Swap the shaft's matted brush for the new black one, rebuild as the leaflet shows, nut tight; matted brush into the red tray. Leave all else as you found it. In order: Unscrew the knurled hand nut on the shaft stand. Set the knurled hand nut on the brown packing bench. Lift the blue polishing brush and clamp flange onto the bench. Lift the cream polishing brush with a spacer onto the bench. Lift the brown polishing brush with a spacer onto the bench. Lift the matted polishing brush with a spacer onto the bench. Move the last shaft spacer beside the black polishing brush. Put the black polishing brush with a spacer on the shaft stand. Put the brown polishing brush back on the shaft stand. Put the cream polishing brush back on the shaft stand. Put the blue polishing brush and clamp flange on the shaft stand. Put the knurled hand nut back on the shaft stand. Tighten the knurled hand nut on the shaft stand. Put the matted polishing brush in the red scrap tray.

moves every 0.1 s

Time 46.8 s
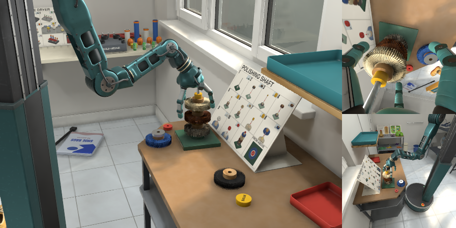C523 R521646603510599513401508512133t500425653i565537653m435538653e445608562

Rt500512500i490494500m510494500
Ri490494500m509495500
Rt500506500i490494500m510495500
Rt500492500i490494500m499500500
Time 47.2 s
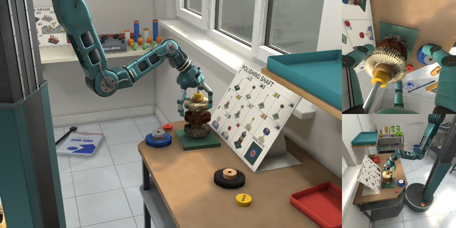C523 R521646603510599513401508512112t500434653i553530653m443533653e445608562

Ri490494500
Ri490494500
Rt500507500i497498500m505497500
Rt500516500i491495499m515491500
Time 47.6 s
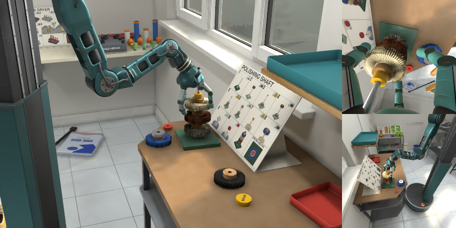C523 R521646603510599513401508512106t500430653i544525653m444532653e445608562

Rt500509499i497498500m503498500
Rt500505500i496498500m503498501
Rt500510500i491495498m512493500
Rt500516500i484491496m522487499
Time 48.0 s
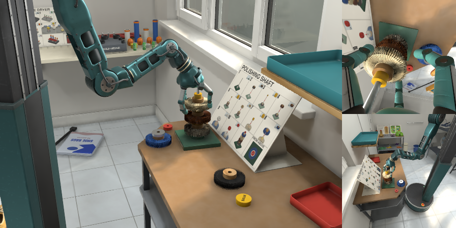C523 R521646603509599513401508512097t500434652i536521651m445532653e445608562

Rt500518500i483490496m525486499
Rt500523499i485491496m528485497
Ri491495498m527485497
Ri496498499m527486497
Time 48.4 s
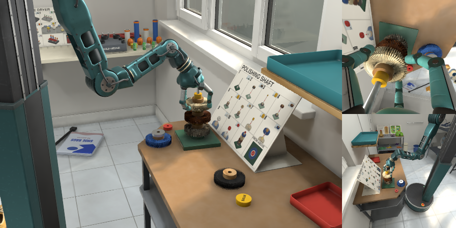C523 R521646603509599513401508512083t500436652i519511647m445532652e445608562

Rm527486497
hold
R499495500m527486497
R499489500m528486497
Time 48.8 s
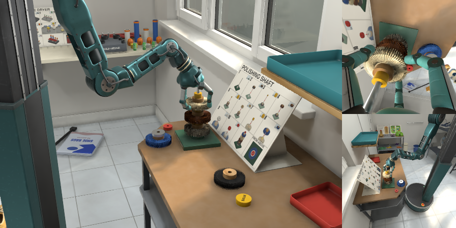C523 R521646603509599513401508512083t500436652i519511647m445532652e445607562

R500479500m528486497
R500471499m528486497
R499464499m528487497
R499461500m528487497
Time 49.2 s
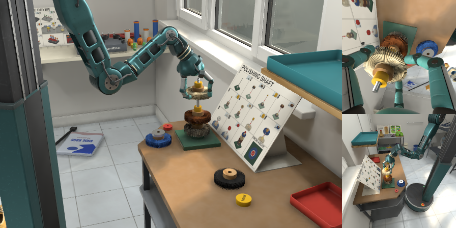C523 R521633603510599513401508512083t500436652i519511647m445532652e448606564

R500461500m528487497
R500461499m528487498
R499460499t500520500m529487498
R498462496500501500500m529488498
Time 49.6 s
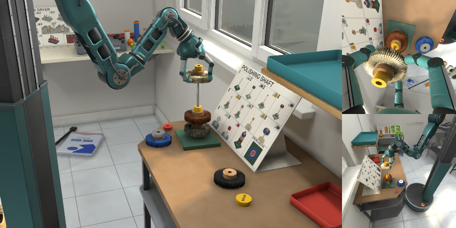C523 R521619602510599513401508512083t500436652i519511647m444532652e454603568

R494471485500503500500m529488498
R489481471500505500500m529488498
R484493459500508501500m529488498
R482504453500509501500m529489498
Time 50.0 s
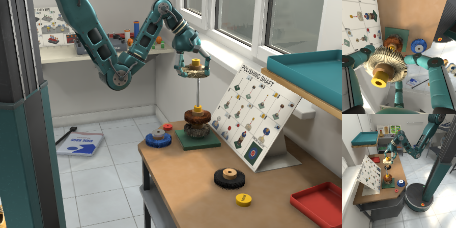C523 R517610592511599513402508519083t500436652i519511647m444532652e455604566

R483519455499509500500m529489497
R485532463499508500500m529489497
R488543474499507500500m530489497
R491549482500506500500t499520500m530489498
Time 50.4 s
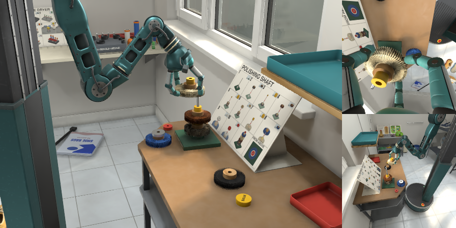C523 R510625576512599511405508531083t500436652i519511647m444532652e441609555

R493552486500505500500t499520500m530490498
R493552487500505500500t499521500m530490498
R493552487500505500500t499521500m530490498
R493552487500505499500t499520499m530490497
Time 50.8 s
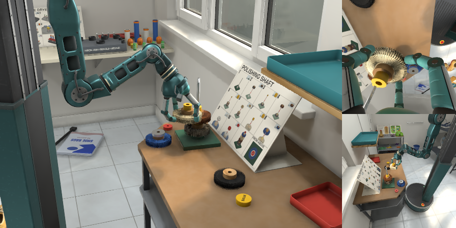C523 R508646570512599510408507538083t500436652i519511647m444532652e427611549

R493552487500505499500t499520499m530491497
R494552487500505499500t499520500m530491498
R495551489500504499500t499520500m531491498
R496548492t499520500m531491498
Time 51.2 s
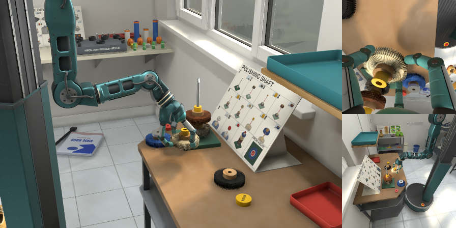C523 R505668565513599509410508544083t500436652i519511647m444532652e420611546

R498540496500501500500t499520500m531491498
R500531499500501500500t499520500m531492498
R501521501t499520500m531492498
R500515501t499520500m531492498
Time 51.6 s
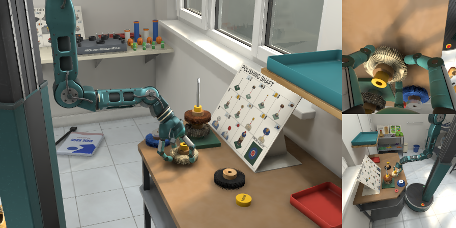C523 R505680565513599509411507544083t500436652i519511647m444532652e420611547

R500510500t499520499m531492497
R500508500499500500500t499515500m524494499
R501503500497500504500t500505500m508498500
R501498500495500508500t500499500m499500500
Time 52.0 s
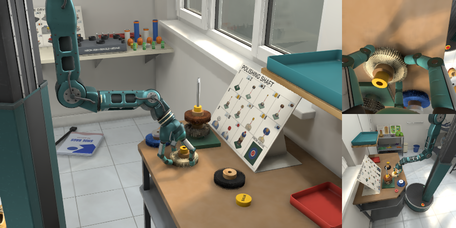C523 R505683565509599507410505544084t500436652i519511647m443533652e422611547

R501497501496500507500t500499500i501501500
R500499501498500503500t500498500i502501500m499501500
Rt500498500i503502500m499501500
Rt500496500i508505502m496502501
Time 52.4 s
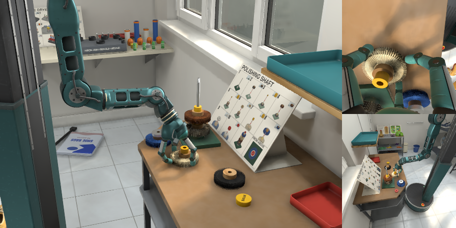C523 R505682565505600504410503544090t500433652i521512647m441534652e426611549

Rt500491500i520512504m491505501
Rt500490501i530517505m488507501
Rt500489501i535520503m489506500
Rt500493500i528516501
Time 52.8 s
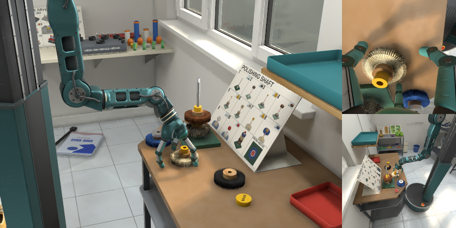C523 R505682565505600504410503544133t500421653i553531653m428542652e426611548

Rt500498500i518510500m499501500
Rt500502500i508505499m502499500
Rt500504500m503498500
R500497500m504498500
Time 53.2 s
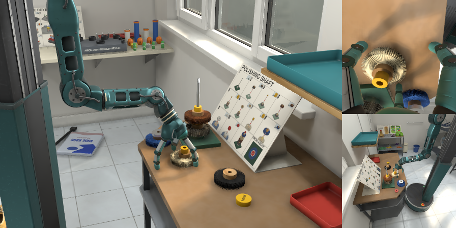C523 R505682565505600504410503544140t500422653i566538652m430541652e426611548

R500492500t500502500m504498500
R500482501m504498500
R501471502500499500500
R504465510500497499500
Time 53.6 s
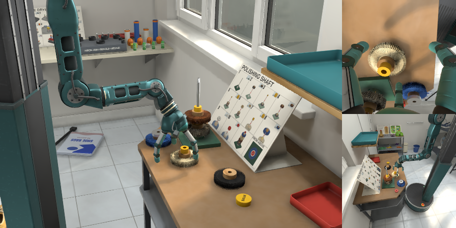C523 R505675565505600504410503544136t500424653i566538652m434538653e425611548

R509465522501493499500
R513467532502491498500
R515470538503489498500
R516472540503488498500
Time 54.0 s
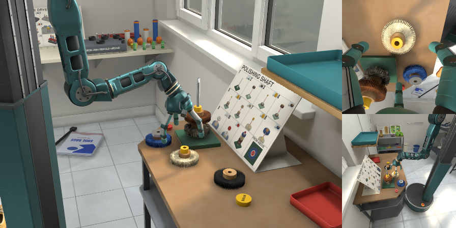C523 R511660579508599507405505531136t500424653i566538652m434538653e429611550

R516473540502488498500
R514474538502489498500
R513477534503490498500
R511482527503492498500
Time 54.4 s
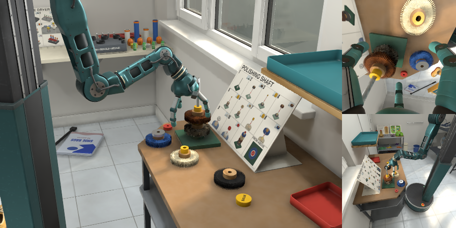C523 R516650594509599512402507516136t500424653i566538652m434538653e438610556

R507488518502495499500
R503493510501497500500
hold
hold
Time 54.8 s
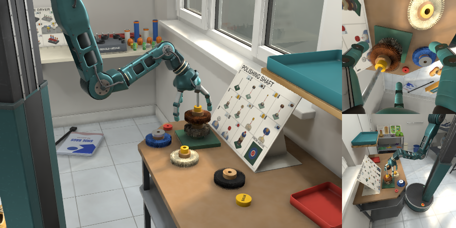C523 R518647598509599513401508512136t500424653i566538652m434538653e441609559

R500500499
hold
hold
R502504502
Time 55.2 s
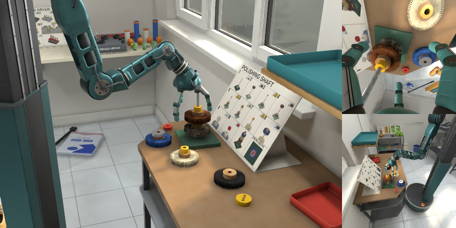C523 R518647598509599513401508512136t500424653i566538652m434538653e441609558

R503508505
R505515508
R507519510
R507521509
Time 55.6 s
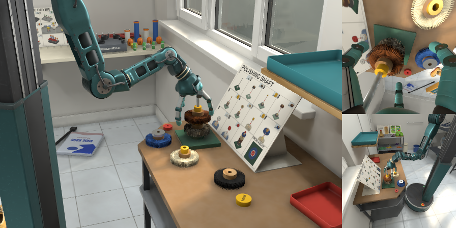C523 R520653601509599513401507512136t500424653i566538652m434538653e442608560

R505519506
R502515503
R500510501
R500505500
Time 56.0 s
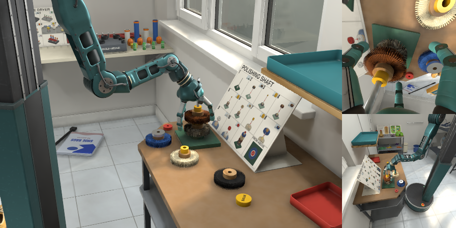C523 R521660603509599513401507512136t500424653i566538652m434538653e443608561

hold
hold
Rt500502500i497498500m502499500
Rt500507500i492496500m507496500
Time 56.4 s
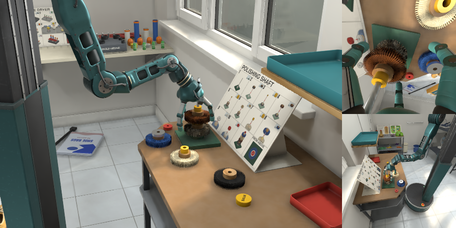C523 R521660602509599513401508512133t500425653i564537652m435537653e443608561

Rt500511500i489494500m510494500
Rt500510500i489494500m510494500
Rt500507500i489494500m510494500
Rt500497500i489494500m499500500
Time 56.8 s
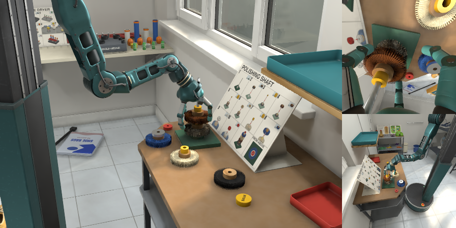C523 R521660602509599513401508512111t500433653i551530652m444533652e443608561

Rt500493500i489494500
Rt500499500i499499500m502499500
Rt500509501i493496500m513493501
Rt500519500i486492498m522487499
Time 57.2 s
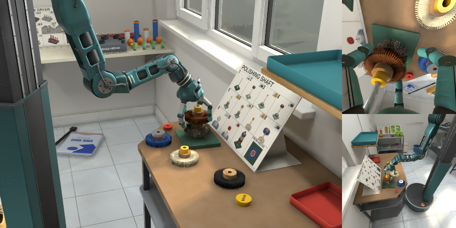C523 R521660603509599513401508512104t500433653i544525652m445532653e443608561

Rt500520500i480488497m526485498
hold
Rt500521499i489494497m527484497
Ri495497499
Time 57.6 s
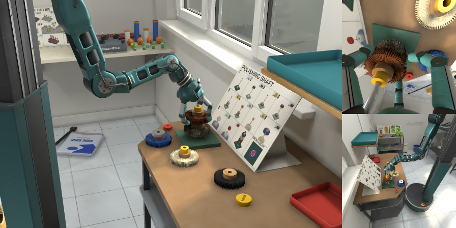C523 R521660603509599513401508512088t500435652i525514649m445531652e443608561

hold
hold
hold
hold
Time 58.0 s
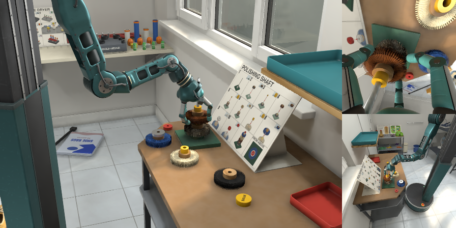C523 R521660603509599513401508512087t500435652i524514649m445532652e443608561

hold
R500499499
hold
hold
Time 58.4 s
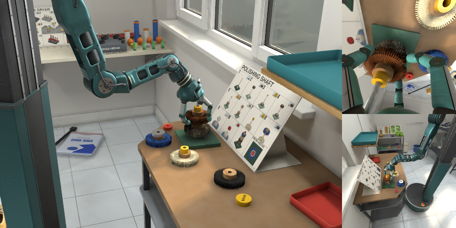C523 R521660603509599513401507512087t500435652i524514649m445532652e443608561

R500494499
R500488499
R500477499
R500469499
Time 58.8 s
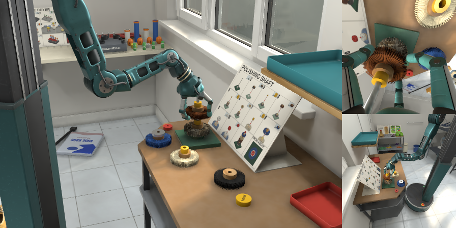C523 R521653603509599513401508512087t500435652i524514649m445532652e444608561

R500462499i501500500m528485497
R500460499m528485497
R500459499m528486497
R500459499m528486497
